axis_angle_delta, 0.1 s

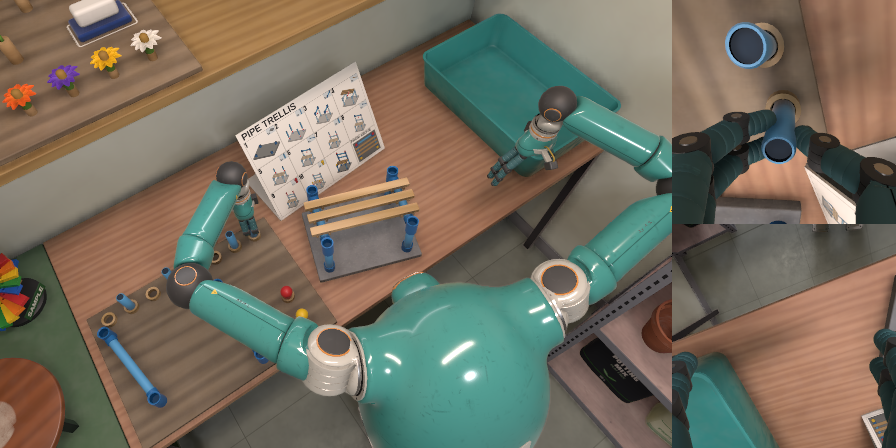R 375 -342 1099, 0 0 -100, 0 100 0, 126, tips 0 -75 146, 12 74 147, -12 74 147. L 535 346 903, -1 0 -100, 100 -1 -1, 11, tips 0 14 144, 12 -14 146, -12 -15 146. Base. Camera -172 262 2093, 47 -11 -88, -27 -96 -3

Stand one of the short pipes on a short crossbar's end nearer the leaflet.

right position: 0.0 0.0 0.0
left position: 0.0 0.0 0.9; gripper: 0.0; thumb: 0.0 -2.5 -1.4; index: 0.0 2.1 -1.0; middle: 0.0 2.3 -1.0
base: 0.0 0.0 0.0
